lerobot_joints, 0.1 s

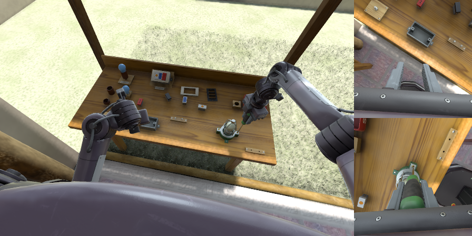R joints 64 21 -70 38 -76 -23 -16, 601 -230 174, 0 0 -100, -90 -43 0, 29. L joints -12 7 4 127 -52 -95 -102, 419 242 274, 37 20 -91, 48 -88 0, 34. Torso joints 923. Base. Head 11 57. Camera 124 14 840, 53 11 -84, 20 -98 0
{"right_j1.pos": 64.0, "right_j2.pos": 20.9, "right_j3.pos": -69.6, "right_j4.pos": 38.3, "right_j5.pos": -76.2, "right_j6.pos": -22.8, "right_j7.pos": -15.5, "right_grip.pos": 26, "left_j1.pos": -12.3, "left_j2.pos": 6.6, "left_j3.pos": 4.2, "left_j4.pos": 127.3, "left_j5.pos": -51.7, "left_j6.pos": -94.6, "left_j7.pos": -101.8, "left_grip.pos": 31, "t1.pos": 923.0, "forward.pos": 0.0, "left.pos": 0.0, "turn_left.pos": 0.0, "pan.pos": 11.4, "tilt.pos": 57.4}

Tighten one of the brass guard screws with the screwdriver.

{"right_j1.pos": 64.5, "right_j2.pos": 20.9, "right_j3.pos": -70.9, "right_j4.pos": 38.2, "right_j5.pos": -76.1, "right_j6.pos": -21.6, "right_j7.pos": -21.5, "right_grip.pos": 0, "left_j1.pos": -12.2, "left_j2.pos": 6.6, "left_j3.pos": 4.2, "left_j4.pos": 127.3, "left_j5.pos": -51.7, "left_j6.pos": -94.6, "left_j7.pos": -101.8, "left_grip.pos": 31, "t1.pos": 922.8, "forward.pos": -0.1, "left.pos": 0.0, "turn_left.pos": 0.0, "pan.pos": 11.4, "tilt.pos": 57.4}
